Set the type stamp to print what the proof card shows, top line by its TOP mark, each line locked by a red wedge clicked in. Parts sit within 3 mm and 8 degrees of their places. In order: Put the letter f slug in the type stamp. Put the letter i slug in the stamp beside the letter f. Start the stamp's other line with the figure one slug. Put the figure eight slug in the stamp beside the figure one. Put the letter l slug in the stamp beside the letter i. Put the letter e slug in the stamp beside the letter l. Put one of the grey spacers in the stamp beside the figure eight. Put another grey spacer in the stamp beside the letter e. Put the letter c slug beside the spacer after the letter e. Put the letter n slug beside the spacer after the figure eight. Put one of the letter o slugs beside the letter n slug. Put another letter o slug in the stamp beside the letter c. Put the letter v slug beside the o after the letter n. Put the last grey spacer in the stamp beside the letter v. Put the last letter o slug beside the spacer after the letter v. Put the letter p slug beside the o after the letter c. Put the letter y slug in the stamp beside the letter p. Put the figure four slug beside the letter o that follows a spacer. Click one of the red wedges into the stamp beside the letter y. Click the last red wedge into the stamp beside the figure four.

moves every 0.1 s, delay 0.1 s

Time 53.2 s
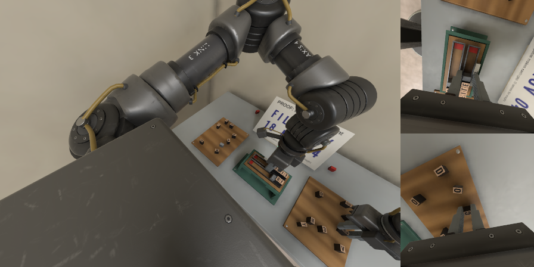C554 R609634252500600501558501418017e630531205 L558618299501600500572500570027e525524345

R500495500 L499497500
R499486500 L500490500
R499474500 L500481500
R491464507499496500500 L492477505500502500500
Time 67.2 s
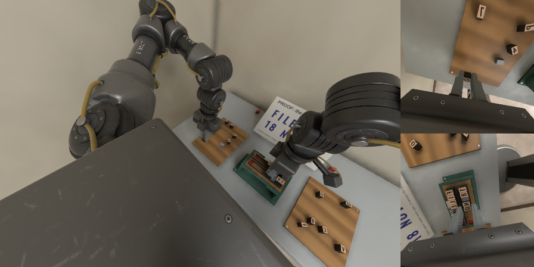C554 R556610289500600500429500430021e598519253 L501625335493599491577500436017e464535379

R541504454500494500500 L544470473499474501500e538472487
R541509454500493500500 L546475472499467500500
R539511455500492500500e534506454 L546479472500463500500
R538513456500492500500e531508453 L546482471500462500500
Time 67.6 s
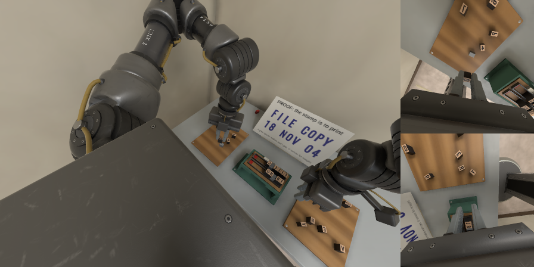C554 R569611274500600501434501425021e611518237 L515615327495599489593500463017e477524374

R538515457500492500500e529511452 L548484471500461499500
R539518457499492500500 L548487470500461499500
R538520458499491500500 L548491471499460499500
R532521462500492500500 L543495474499462500500
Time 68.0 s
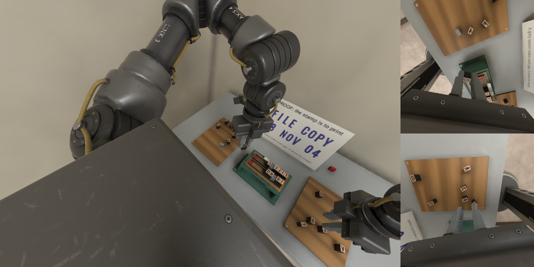C554 R587619255500600500444500417021e624523217 L537608313503599489598500522017e495518366

R526520470500493500500 L537498478500465500500
R519517478500494499500 L528502483500471499500
R513514485500495499500 L519504489500479499500
R507509491 L511504494500487499500e511501492
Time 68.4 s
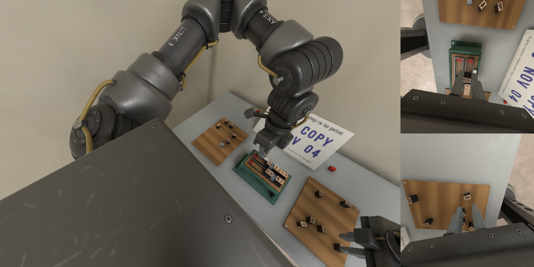C554 R596626244500600501451500413021e631531201 L550607306507599491581500559017e508518357

R504505496499499500500 L506503497500493500500e506499495
R502503498 L503502498
L501501499500499500500
hold
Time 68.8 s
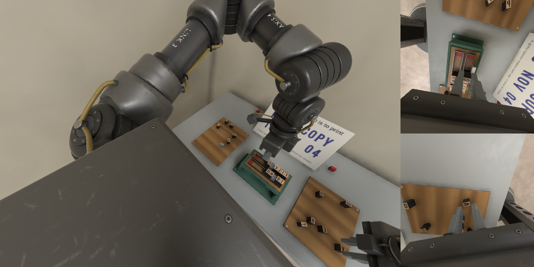C554 R598628241500600500454500411021e632533198 L553609304508599492572500569017e512518355

R500500500
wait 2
R500504501501500500505 L500506501
R499508501 L500512502499499500500
R499511501e500506505 L500516501
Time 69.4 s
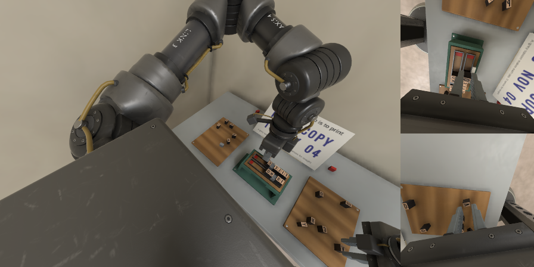C554 R598629241500600500454500411021e632534198 L553609304508599492572500569017e512518355

R500511501 L500515501
R500510501 L499512500
R499508499 L500509499
R500505499 L501506498
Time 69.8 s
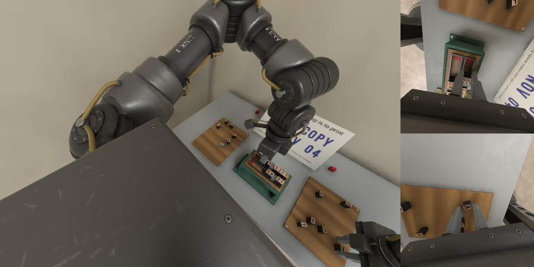C554 R598633241500600501454501411026e632537199 L553615304508599491571500570017e514523356

L502504498
hold
L501500499
hold
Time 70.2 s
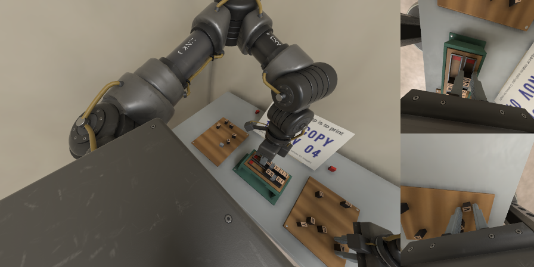C554 R598635241500600501454501411026e632538199 L554617303508599491572500570017e515525355

hold
hold
R500499500500500500474 L500500500500500500510
L500500500500500500504
hold
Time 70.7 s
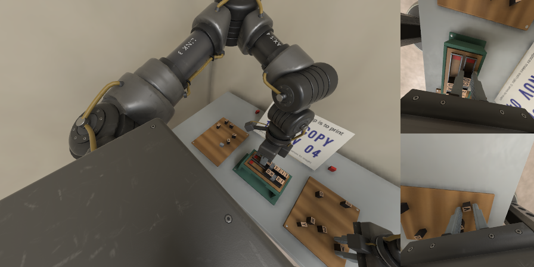C554 R598634241500600501454501411026e633538199 L554617303508599491572500570023e515525355

hold
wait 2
R499499500 L499499500
R499496500 L499497500
R500487500 L500492500
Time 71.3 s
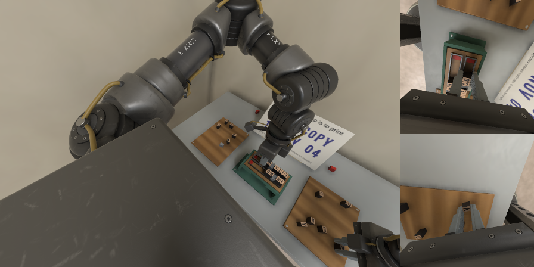C554 R598634241500600501454501411017e632538199 L554617303508599491572500570021e515525355

R500474501 L500484500
R492464508 L493484506501503500500
R480459522500501500500 L482491515501509500500
R469462534499504500500e480463543 L473501524501516501500e474497517
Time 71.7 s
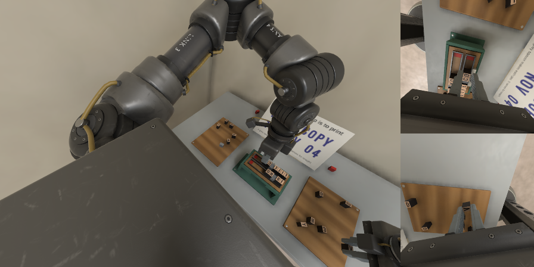C554 R598627242500600501454501411017e631531198 L554613303508599491572500570021e513521356

R462468543499506500500 L469509528501523502500
R459475547499507500500 L469513527502530502500
R458481547500507500500 L470514525503534501500
R458484547501508500500 L471514524503535501500
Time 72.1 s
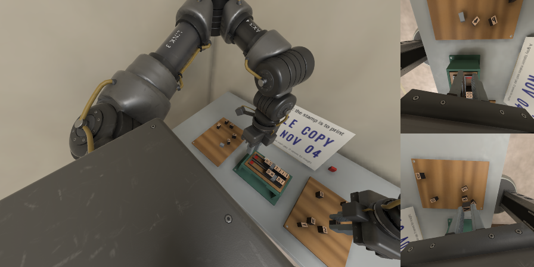C554 R584612257501600500448500415017e623518217 L542614314504600491589500545021e503522362

R456487548501509501500e464489551 L471515525503535501500
R456490549500509501500 L472516525503536500500
R457494548500508500500 L473517525504536500500e480509512
R461498544501508500500 L476517521504534499500e482509510
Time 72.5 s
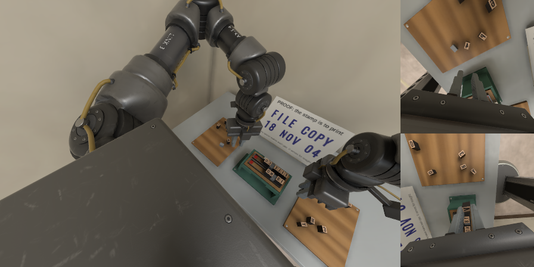C554 R567607277500600500438500422017e608513239 L531620324500600494600500498021e494526369

R468502536501507500500 L480515517503531499500e484509509
R477504526501506501500 L485511512502526499500
R484506518501504500500 L491508509502519500500
R490506512501503500500 L495506506501512500500
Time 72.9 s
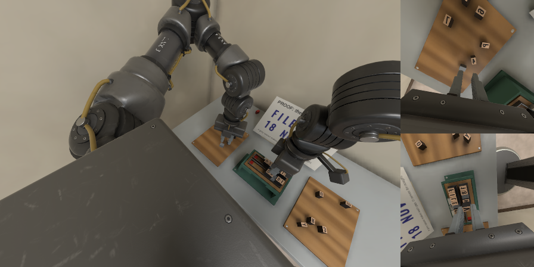C554 R554607291500600500431500428017e595515253 L523626331500600498591499459021e487530373

R495504507 L497504503501507500500
R498502503500501500500
R499501501
L500500500500500500500
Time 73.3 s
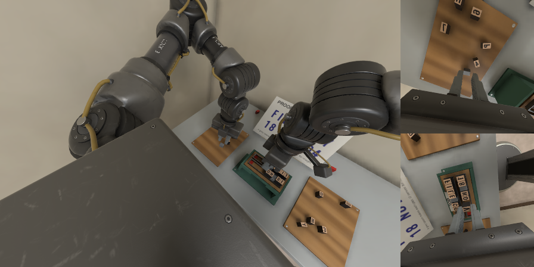C554 R550609296500600501428501430017e592517256 L521629333500600500583500445021e485532374

hold
hold
hold
R499506501 L500504500500500500505
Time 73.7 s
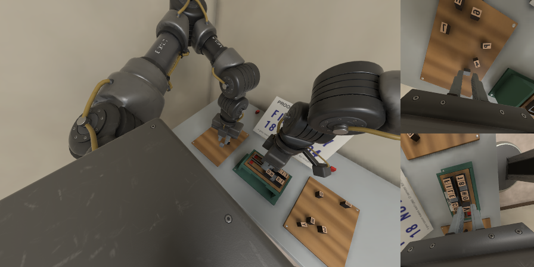C554 R550609296500600500428501430017e592517257 L521629333500600500583500445021e485532374

R499513501 L500509500
R499516501 L500513500500501500500
R500514501 L500513500
R500512500 L500512500
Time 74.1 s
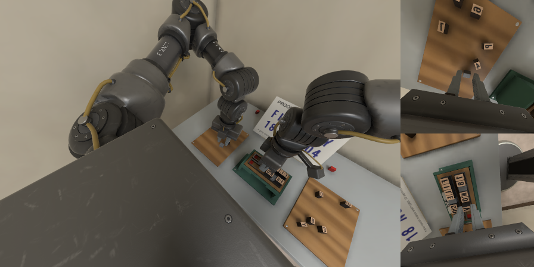C554 R550613296500600500428501430017e592520258 L521632333500600500583500444026e486534374

R500510499 L500509500
R501506498
hold
R501501499
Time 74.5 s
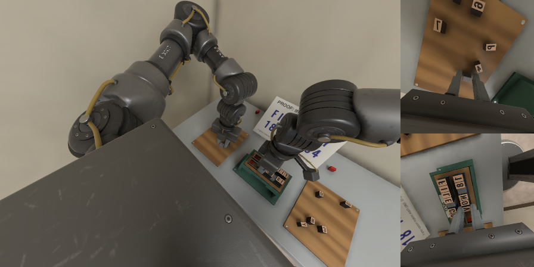C554 R550617296500600500428501430017e592523259 L521635333500600500583500444026e487538375

R501501499
hold
hold
L500500500
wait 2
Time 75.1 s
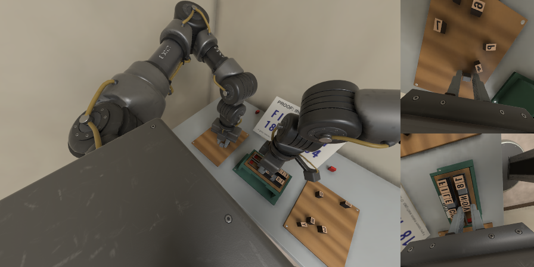C554 R550617296500600501428501430017e593523259 L521635333500600500583500444026e487538375

R500501499499500500510 L500500500500500500474
R500501499499500500504
hold
hold
R501499501 L500499500
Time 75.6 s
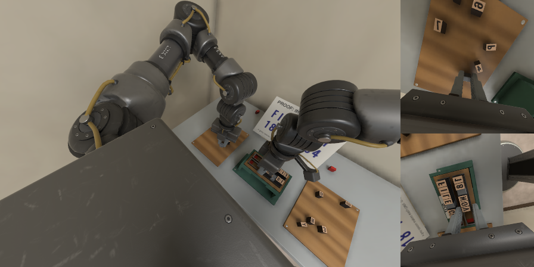C554 R550617296500600500428500430021e592523259 L521635333500600500583500444017e487538375

R500496500 L500496500
R501487500 L500489499
R503477498 L500479499
R515475494500499500500e509479483 L503469495e500472493
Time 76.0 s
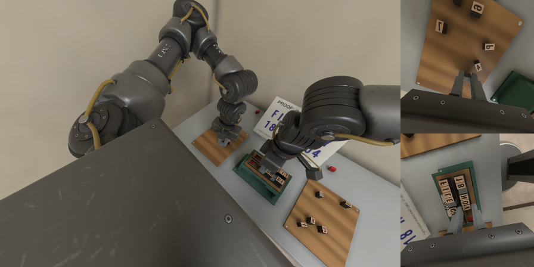C554 R551614296500600500428500430021e592522258 L520632333500600500583500444017e486536374

R534482488500497500500 L511461487
R551494484500495500500 L519460476500495501500
R558506481500493501500 L525465469500486501500
R558515481500491501500 L529470465500475501500
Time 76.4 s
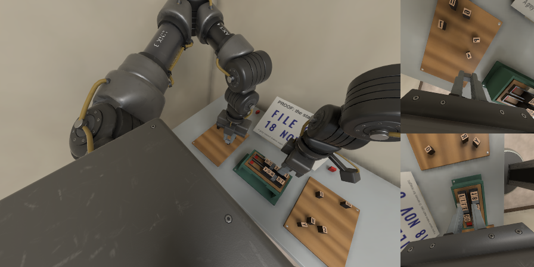C554 R565608291500600500432500427021e600516250 L526618327500600500585500448017e489524370

R555520482500490500500 L530475463500463500500
R552524484500490499500e527513472 L530480461500454500500e537479469
R550526484500490499500e523514474 L530485461500448500500e536484468
R545526485500490500500e520515478 L529491464500447500500e533490470
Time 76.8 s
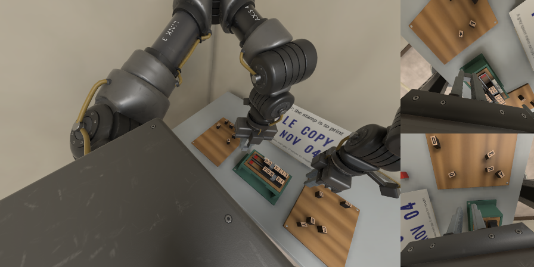C554 R587617284500600500442500418021e613521237 L537608312500600501600500498017e503514359

R537524488501491500500 L525498468499449499500e530499474
R527520492501492500500 L518504476499458499500e523503482
R517515495500494499500 L511507485500469499500e517507489
R510510497 L506507492500480500500e511506494
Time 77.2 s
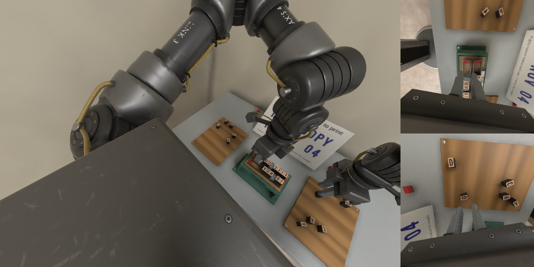C554 R600626280499600500453500412021e620527230 L546608301500600500581500558017e515512348

R505506498500499500500 L503505496500489500500
R503503499500499500500 L501503498
L501502499
L500501500500500500500
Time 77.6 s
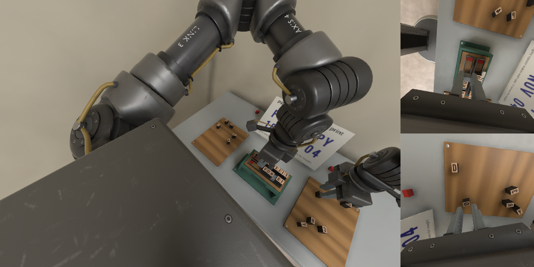C554 R603628279499600500455500411021e621529228 L548609299500600500572500569017e519514346

hold
hold
R500500500
hold
hold
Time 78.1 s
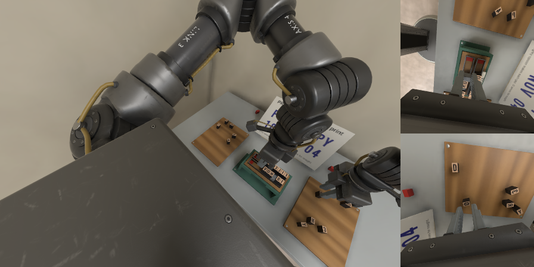C554 R603628279500600500455500411021e621529229 L548610299500600500572500569017e519514346

R500504500500500500505 L500505500
R500508500 L501511499
R500512500 L501515499
R500512501 L501514500
R500511500 L500512500
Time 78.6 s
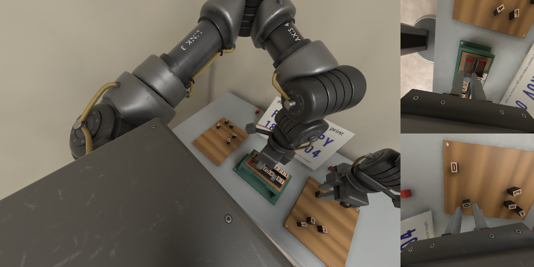C554 R603631279500600500455500411026e621531229 L548613298500600500572500569017e521517346

R500508500 L499509499
R500504500 L500506499
L502504498
hold
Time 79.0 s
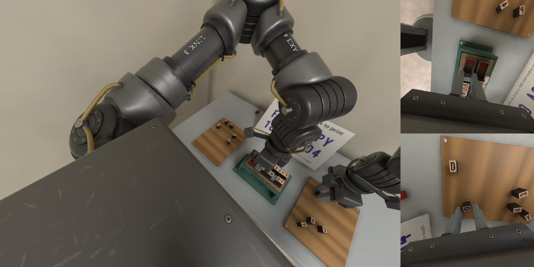C554 R603634279500600500455500411026e622533230 L548617298500600500572500569017e522520346

hold
hold
R500500500500500500474 L500500500500500500510
L500500500500500500504
hold
